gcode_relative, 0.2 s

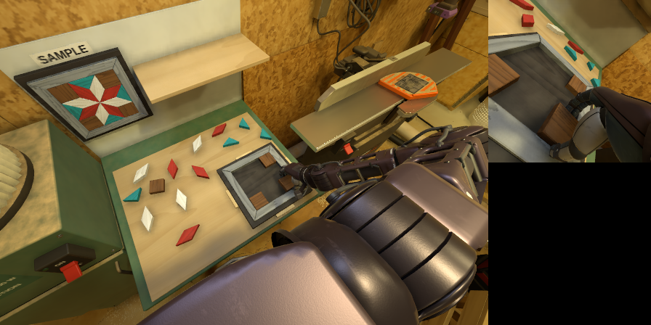R 306 -360 51, 0 -1 -100, 100 -1 0, 53, tips 13 6 105, 20 71 105, 6 71 105, -8 34 48, -18 34 43. Base. Head -32 58. Camera 108 -40 726, 45 -28 -85, -53 -85 0

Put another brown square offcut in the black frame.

G91 G1 X0.2 Y1.1 Z9.9 A0.0 B0.0 C0.0 S69.1
M100 (thumb) 0.0 -8.7 0.0
M100 (index) 0.0 8.5 0.1
M100 (middle) 0.0 8.5 0.1
M100 (ring) 0.2 -0.4 3.1
M100 (little) 0.8 -0.5 3.0
